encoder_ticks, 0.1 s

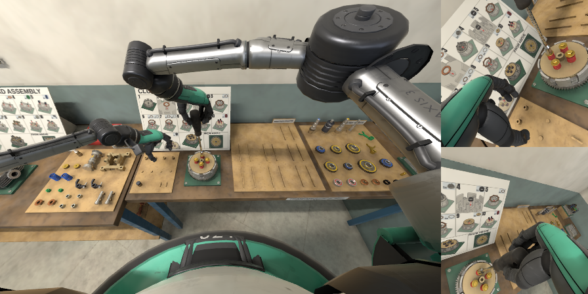R joints 100 -1 -99 81 74 -108 131, 454 59 277, 0 0 -100, 61 -79 0, 25, tips 15 26 124, 21 67 126, 4 64 125, -12 60 122, -27 62 109. L joints 63 70 -85 111 68 -38 10, 446 217 113, -1 0 -100, -80 60 1, 60, tips 15 -9 124, 23 -84 126, 6 -84 125, -10 -41 66, -21 -39 59. Torso joints 410. Base. Head -3 51. Camera 79 -3 594, 62 -3 -78, -5 -100 0
3186,2034,922,2974,2887,820,3536,25,15,26,124,21,67,126,4,64,125,-12,60,122,-27,62,109,2761,2843,1080,3312,2819,1619,2159,60,15,-9,124,23,-84,126,6,-84,125,-10,-41,66,-21,-39,59,410,0,0,2048,2014,2627

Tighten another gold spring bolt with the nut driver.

3181,1928,891,2755,3035,729,3752,10,17,35,122,20,59,124,4,62,124,-12,60,122,-27,62,109,2759,2842,1079,3311,2818,1622,2160,60,15,-9,124,23,-84,126,6,-84,125,-10,-40,66,-21,-39,59,411,0,0,2048,2014,2626
